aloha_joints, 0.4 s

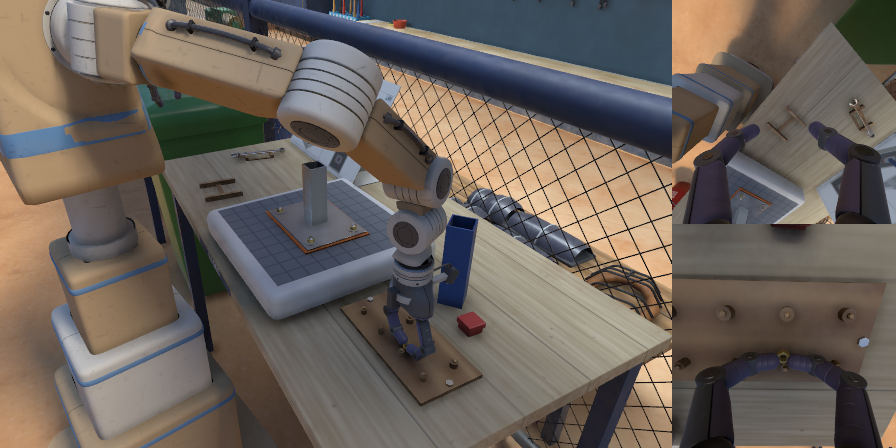R joints 81 66 -125 78 -46 4 -153, 310 -544 15, 0 0 -100, -20 -98 0, 7, tips 0 -13 130, 0 11 130. L joints 114 53 -104 134 -84 14 23, 293 309 252, 0 0 -100, 84 55 0, 57, tips 0 37 146, 0 -36 146. Torso joints 563. Base. Camera -156 -947 599, 54 68 -50, 78 -62 -1
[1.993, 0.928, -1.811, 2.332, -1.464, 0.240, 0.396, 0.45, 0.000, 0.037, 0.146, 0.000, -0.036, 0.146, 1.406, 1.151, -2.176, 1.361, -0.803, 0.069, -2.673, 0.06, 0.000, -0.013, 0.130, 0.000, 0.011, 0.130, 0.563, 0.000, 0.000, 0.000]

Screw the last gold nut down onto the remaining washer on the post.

[1.993, 0.928, -1.811, 2.332, -1.464, 0.240, 0.396, 0.45, 0.000, 0.037, 0.146, 0.000, -0.037, 0.146, 1.420, 1.158, -2.174, 1.370, -0.818, 0.067, -2.675, 0.00, 0.000, -0.009, 0.127, 0.000, 0.004, 0.127, 0.563, 0.000, 0.000, 0.000]
